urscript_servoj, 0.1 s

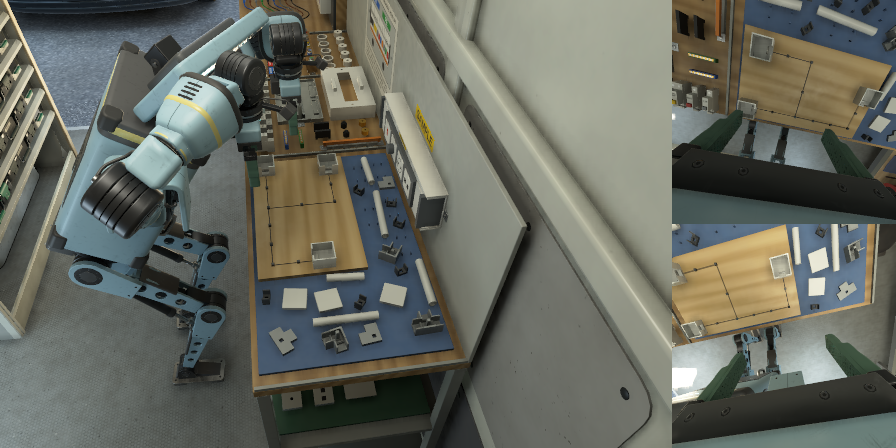R joints 28 130 49 113 -36 102 -130, 331 -278 339, 0 0 -100, 0 -100 0, 110. L joints 145 4 -70 84 110 -112 87, 431 -29 279, 0 0 -100, 0 -100 0, 110. Torso joints 296. Base. Camera 372 -1120 1009, 11 68 -72, 99 -15 1
servoj([0.4843, 2.2685, 0.8601, 1.9721, -0.6370, 1.7881, -2.2700]) # right
rq_move(0) # right
servoj([2.5341, 0.0764, -1.2195, 1.4652, 1.9243, -1.9631, 1.5255]) # left
rq_move(0) # left
set_torso([0.296])
set_base([0.000, 0.000, 0.0000])

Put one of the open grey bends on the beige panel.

servoj([0.4846, 2.2655, 0.8592, 1.9725, -0.6383, 1.7889, -2.2710]) # right
servoj([2.5350, 0.0733, -1.2205, 1.4617, 1.9239, -1.9638, 1.5249]) # left
set_base([-0.001, -0.013, -0.0017])
